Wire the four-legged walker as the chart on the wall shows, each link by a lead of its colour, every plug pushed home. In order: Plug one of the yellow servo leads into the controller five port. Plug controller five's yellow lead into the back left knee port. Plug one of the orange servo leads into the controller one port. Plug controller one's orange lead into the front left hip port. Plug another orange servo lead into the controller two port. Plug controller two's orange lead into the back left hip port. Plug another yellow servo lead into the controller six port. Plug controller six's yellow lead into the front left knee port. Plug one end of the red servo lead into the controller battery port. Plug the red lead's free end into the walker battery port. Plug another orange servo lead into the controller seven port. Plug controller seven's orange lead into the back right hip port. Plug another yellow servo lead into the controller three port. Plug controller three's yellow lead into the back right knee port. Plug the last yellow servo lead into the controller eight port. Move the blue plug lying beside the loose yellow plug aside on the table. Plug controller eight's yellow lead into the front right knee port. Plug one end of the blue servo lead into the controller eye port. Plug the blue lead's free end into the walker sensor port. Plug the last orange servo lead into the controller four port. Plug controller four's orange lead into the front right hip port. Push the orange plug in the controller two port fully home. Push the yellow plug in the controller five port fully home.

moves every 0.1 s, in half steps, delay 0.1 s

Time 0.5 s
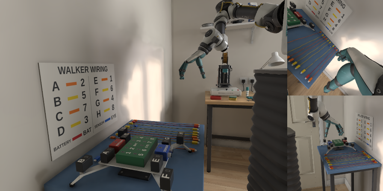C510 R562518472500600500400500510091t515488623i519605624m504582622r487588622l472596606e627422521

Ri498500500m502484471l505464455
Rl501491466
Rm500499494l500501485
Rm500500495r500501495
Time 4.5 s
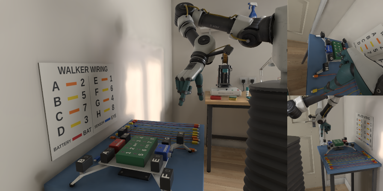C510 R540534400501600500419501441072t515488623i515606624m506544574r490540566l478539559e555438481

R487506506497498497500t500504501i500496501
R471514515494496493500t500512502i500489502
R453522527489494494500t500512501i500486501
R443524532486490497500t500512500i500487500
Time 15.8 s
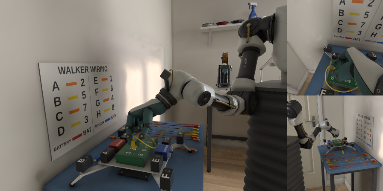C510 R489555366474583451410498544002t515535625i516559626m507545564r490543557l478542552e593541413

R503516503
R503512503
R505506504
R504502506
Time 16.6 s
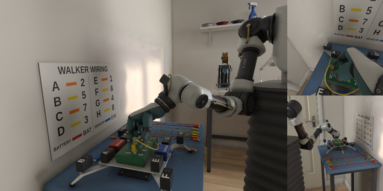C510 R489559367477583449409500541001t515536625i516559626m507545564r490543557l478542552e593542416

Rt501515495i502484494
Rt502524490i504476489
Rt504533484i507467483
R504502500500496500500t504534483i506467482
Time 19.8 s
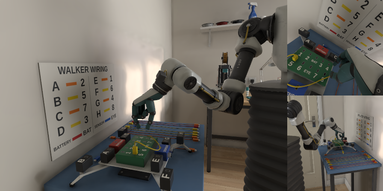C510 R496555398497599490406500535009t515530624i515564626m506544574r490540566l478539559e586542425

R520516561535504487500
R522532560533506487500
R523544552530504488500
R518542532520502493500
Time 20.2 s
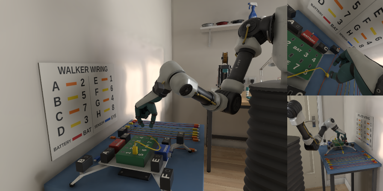C510 R500559411506599513408500538009t515530624i515564626m506544574r490540566l478539559e586543428

R510532512
R504516500
R503504497
hold
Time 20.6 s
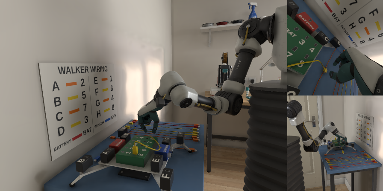C510 R502567415509597522408500539009t515530624i515564626m506544574r490540566l478539559e588544429

hold
R502496501
R503510503
R504536506
R506552507502498501500
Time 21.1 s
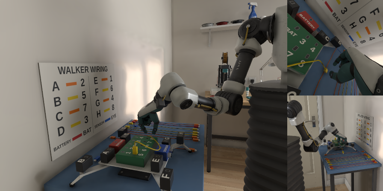C510 R502569416509597522408500539009t515530624i515564626m506544574r490540566l478539559e589544430

R506548507
R505532504
R504522501
R503512499
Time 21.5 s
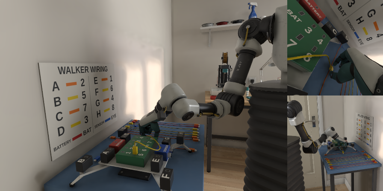C510 R503578417509597522408500538009t515530624i515564626m506544575r490540566l478539559e592546432

R503504499
hold
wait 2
Rt500504500i501494500
hold
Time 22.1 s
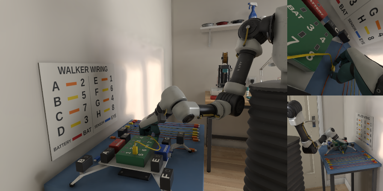C510 R503580417509597522408500538009t515530624i515564626m506544575r490540566l478539559e592546432

Rt500504500i501494500
Rt500504500i501494500
Rt500503499i500495498m500500499r500500499
Rt501508497i502490496m500500497r500500497l501501498
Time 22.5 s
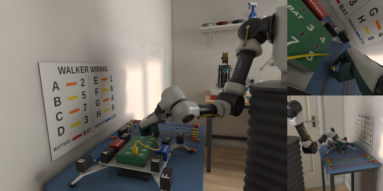C510 R503579417509597522408500538003t515533625i516558626m506544575r490540566l478539559e592546432

Rt501515495i502486494
Ri502486495m500500497r500500497l501501497
Rt501516495i502486495m500500497r500500497
Rt502515495m500500497r500500497l500500498
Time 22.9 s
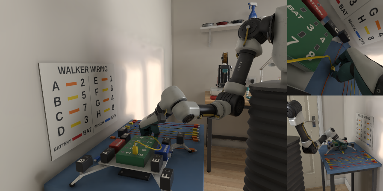C510 R502579417509597522408500538001t515534624i516557625m506544571r490540563l479540557e592546432

Rm500500497r500500497l500500498
Ri503485494m500500497r500500497l500500498
hold
R503494499m500500497r500501497l500501498
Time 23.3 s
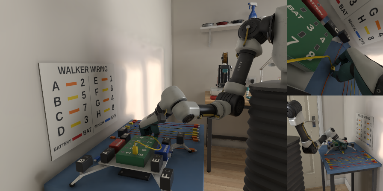C510 R502579417509597522408500538001t515534624i516557626m506544568r490540560l479540554e592546432

R501482496
R501466492497500501500m500500497l500501498
R502442477495500502500
R502422460493500502500t503515495m500501498r500501499l500501499
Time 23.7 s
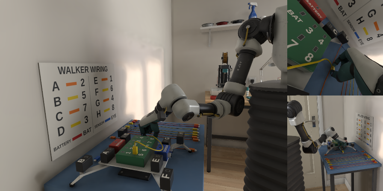C510 R502577416509597522408500538001t515534624i517557626m506544564r490541557l478541552e592546431

R500412444489500500500
R499410434487498500500
R500414427484498498500
R500416427483498500500
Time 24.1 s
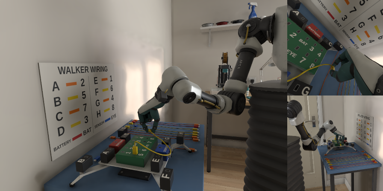C510 R502561406508599515407502538002t515534624i517557625m507545563r490542556l478542551e588542422

R498418426481496499500
R498420425480496497500
R497420422479496499500
R498422420479494499500
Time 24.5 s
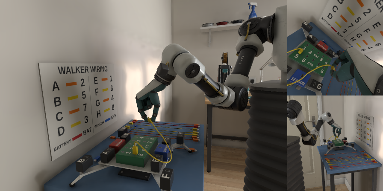C510 R501545390509600502407507535002t515534624i517557625m507545563r490542556l478542551e583534411

R500422421477494500500
R500420421477496500500
R500422421478496500500
R497422422480496503500
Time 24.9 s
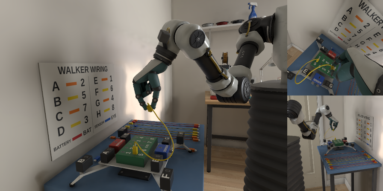C510 R500530374510599487406513530002t516534624i517557625m507545563r490542556l478542551e578525400

R497422422481498506500
R497422422483498506500
R495422421484500509500
R491426422484502509500
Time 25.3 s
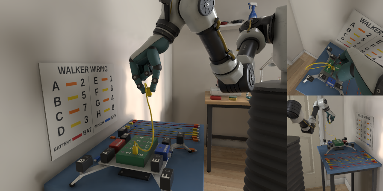C510 R499515357507597475405514527002t516534624i517557625m507545563r490542556l478542551e576514391

R480430422486504510500
R466442425487504512500
R444476449489506513500
R427518479489508513500
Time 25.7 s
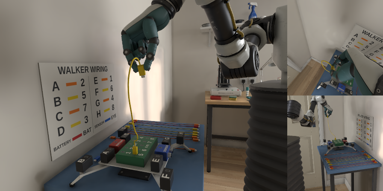C510 R493500340499594465404510527002t516534624i517557625m507545563r490542556l478542551e572498384

R422552509491510514500
R426568528490510515500
R436578540490510515500
R441582548491510514500
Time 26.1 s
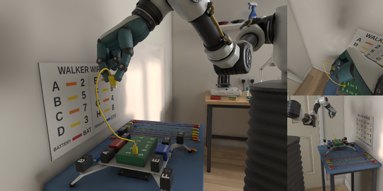C510 R479509340491591460405504532002t516534624i517557625m507545562r490542556l478542551e569501389

R447582551493510512500t503515495r499501499
R451580552493510512500
R453582551493510512500
R455584551492508510500
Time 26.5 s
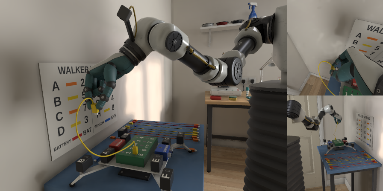C510 R467525350480588456408498538002t516534624i517557625m507545562r490543556l478542551e567510397

R458584550493506508500
R463586548493504508500
R471580538494502504500
R481570529
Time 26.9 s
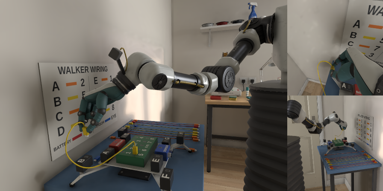C510 R456545361473584452410495543002t516534624i517557625m507545562r489543556l478542551e565517407

R490546515
R497528507
R502508501
hold
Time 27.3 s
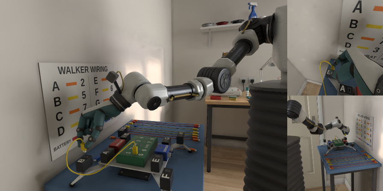C510 R454555364473583452410496543002t516534624i517557625m507545562r489543556l478542551e564516408

hold
R505504504498498499500
R504514506
R504516506498498499500
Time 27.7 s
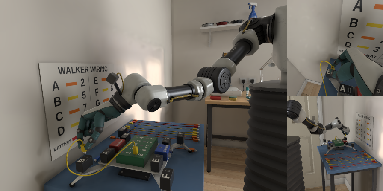C510 R454556364473583451410496542002t516534624i517557625m507545562r489543556l478542551e564517409

R505510504
R506504507
R506502507
hold
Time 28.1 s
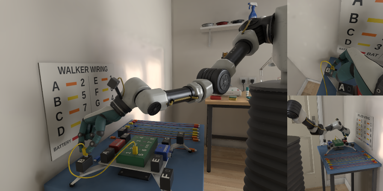C510 R454559365474583450409496542002t517534624i517557625m507545562r489543556l478542551e564518410

hold
R504500501
hold
hold
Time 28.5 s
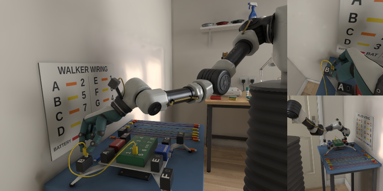C510 R454559365474583450409496542002t517534624i517557625m507545562r489543556l478542551e564518410

R504492501
R504488500500498500500
R503490499501494503500
R500494500504490506500
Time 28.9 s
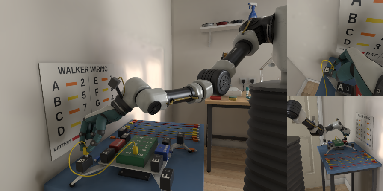C510 R455558365474583450409497541002t517534624i517557625m507545562r489543556l478542551e564519410

R500500500503490503500
R503506499
R504506500
R506504502
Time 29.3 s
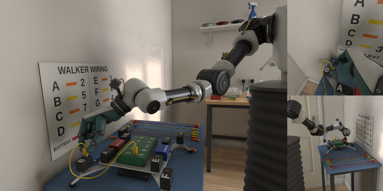C510 R454559365475583450407494536002t517534624i517557625m507545562r489543556l478542551e564519411

hold
R504504501
hold
hold
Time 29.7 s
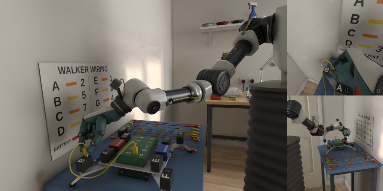C510 R454559366475583450407494536002t518534624i517557625m507545562r489543556l478542551e564519411

hold
R506498500
R504494500502500501500
R504494495
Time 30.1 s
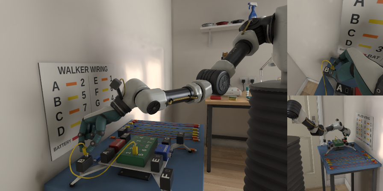C510 R454559366475583450407494536002t518534624i517557625m507545562r489543556l478542551e564519411

R503498493503498503500
R504504495
R504508500501498503500
R505510504
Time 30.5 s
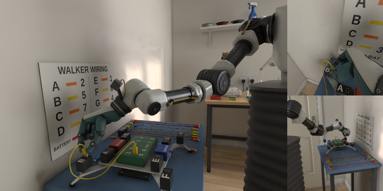C510 R454559365474583451407492535002t518534624i517557625m507545562r489543556l478542551e564519411

R506510507t499515495
R506508507
hold
hold
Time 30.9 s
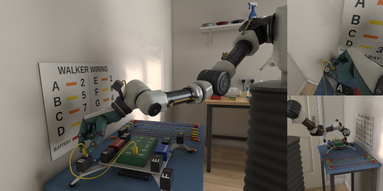C510 R454559365474583450407491535001t518535624i517557626m507545562r489543556l478542551e565520411

hold
R506504502
R506498502498500499500
R506500502493500502500
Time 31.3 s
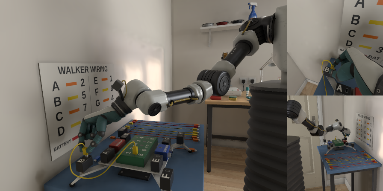C510 R454559365474583450407491535001t518535624i517557626m507545562r489543556l478542551e565520411

R507502505485498507500
R507504505479498509500
R507506505479498509500
R505510504485500505500
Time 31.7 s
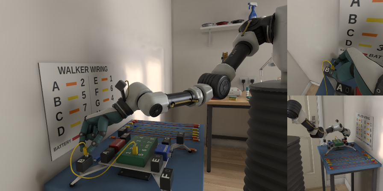C510 R455559366471577443407491535001t517535624i517557626m507545562r489543556l478542551e567524415

R504514501
R504514501
hold
Rt498514495
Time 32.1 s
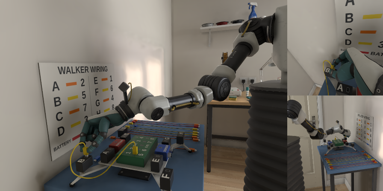C510 R455559366469572438407490535001t518535624i517557626m507545562r489543556l478542551e567525416

hold
hold
R504506500
R504502500503500497500
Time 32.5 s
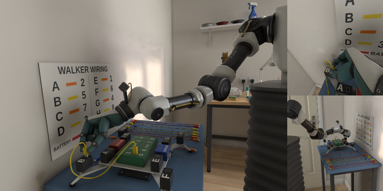C510 R455559366469572437407490535001t518535624i517557626m507545562r489543556l478542551e567525416

R504502495505502498500
R503506493507504498500
R502510494507502498500
R504516500
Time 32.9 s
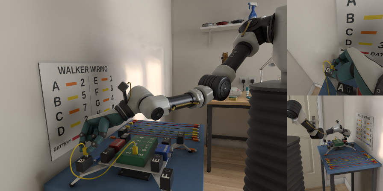C510 R454559365469573440407490536001t517535624i517557626m507545562r489543556l478542551e567524415

R507518505
R508516507
Rt497513496
R506516507
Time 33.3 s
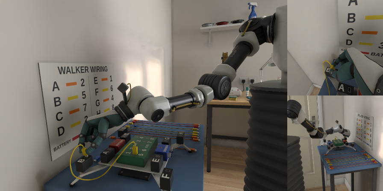C510 R454560365469574441407489536001t518535623i517558626m507545562r489543556l478542551e567524414

hold
hold
hold
R506510502
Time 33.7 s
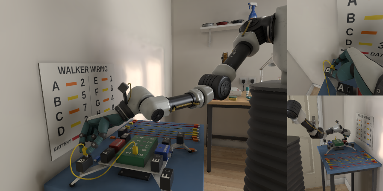C510 R454560365469574440407489536001t518535624i517558626m507545562r489543556l478542551e567524415

R506506502
R504506500501502496500
R505510498501504498500
R505516498501504498500
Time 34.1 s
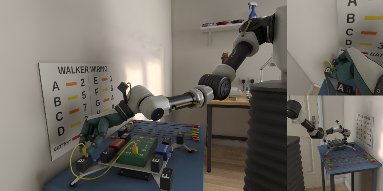C510 R454559365469574441407490536001t517535624i517557626m507545562r489543556l478542551e567524414

R506520502
R508520507
R508520512
hold
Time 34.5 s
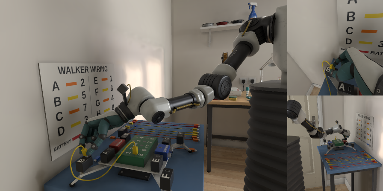C510 R454561365468574441408490537001t516535624i517558626m507545562r489543556l478542551e567524414

hold
R507510505
hold
hold
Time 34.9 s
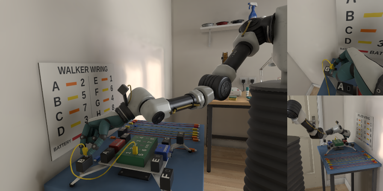C510 R455561365468574441408490537001t517535624i517558626m507545562r489543556l478542551e567525415

R507498505
R507488505
R506488502
hold
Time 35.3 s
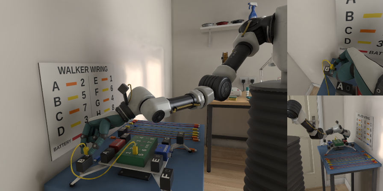C510 R455560366469575441408491538001t514535624i517557626m507545562r489543556l478542551e568525415

hold
hold
Rt504513496
hold
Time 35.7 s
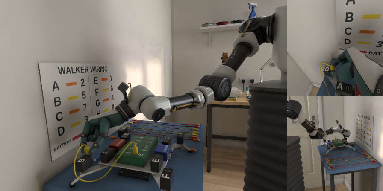C510 R455560366469575442408491538001t512535624i517557626m507545562r489543556l478542551e568525415

hold
hold
R501496496493510495500
R498496493489520489500t504514495
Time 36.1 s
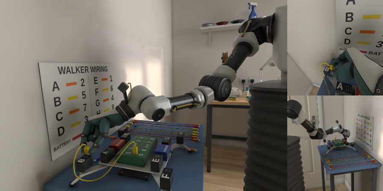C510 R455560366469575441408491538001t513535624i517557626m507545562r489543556l478542551e568525415

R497494490486526486500
R498494489485524488500
R502502494490516492500
R504506501
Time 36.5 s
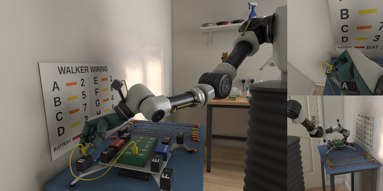C510 R454560364466572440414502551001t514535624i517557626m507545562r489543556l478542551e566522411

R504504506
R504500506
R504498506
R504498506
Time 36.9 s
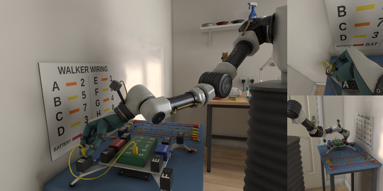C510 R454561365465571440416504554001t515535624i517557626m507545562r489543556l478542551e567522411

hold
hold
hold
R504498501t503523491i503476489m500500501r500500501
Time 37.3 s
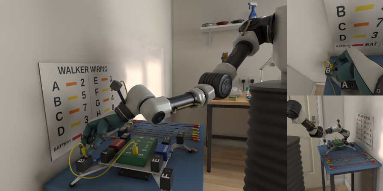C510 R454561365465572440416504554002t516535624i517557626m507545562r489543556l478542551e567522412

R506500502502498501500t504531485i505468483
R505502504502486507500t504532484i505468482
R507506505504476512500t504532484
R507510505503478510500i506468482m500500499r500501499
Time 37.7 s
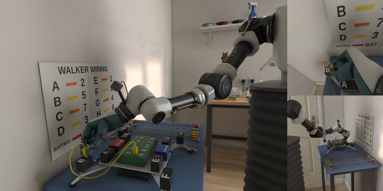C510 R454561365466571439414503551001t516535624i517557625m507545563r490543556l478542551e567523413

R506514502502484505500
R506518502502488501500
R506520500501490498500
R508522501t499530486i507467482
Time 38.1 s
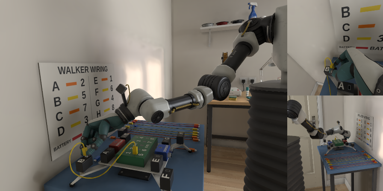C510 R455562366470570435408497539000t521537623i516557625m507545562r490543556l478542551e567525416

R509524499501496496500
R509524499t496529486
hold
Rt493528486i507466481
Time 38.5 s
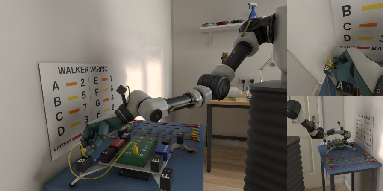C510 R455563366472569434407497537000t524538623i516557625m507545562r490543556l478542551e566524416

hold
hold
R507522498503488497500t492528487
R507522498503476497500
